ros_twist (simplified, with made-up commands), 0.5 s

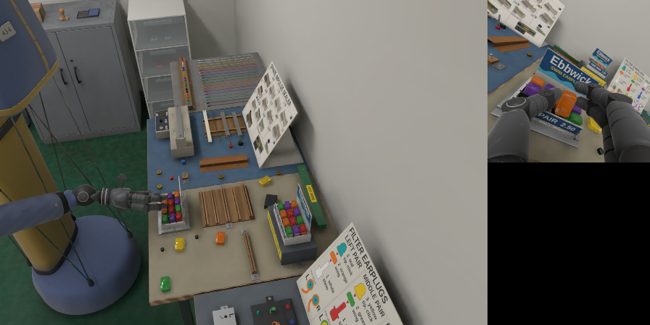R 614 -242 93, 95 19 -23, 29 -82 50, 22, tips 0 -23 176, 15 19 177, -15 23 178. Base. Camera 1050 -1227 1188, -10 74 -67, 99 10 -3

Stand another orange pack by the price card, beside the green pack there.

twist: {linear: {x: 0.010, y: 0.010, z: -0.020}, angular: {x: 0.00, y: 0.00, z: 0.00}}
gripper: {position: 0.006}
thumb: {thumb_x: 0.000, thumb_y: 0.000, thumb_z: 0.000}
index: {index_x: 0.000, index_y: 0.000, index_z: 0.000}
middle: {middle_x: 0.000, middle_y: 0.000, middle_z: 0.000}
cmd_vel: {linear: {x: 0.000, y: 0.000}, angular: {z: 0.000}}
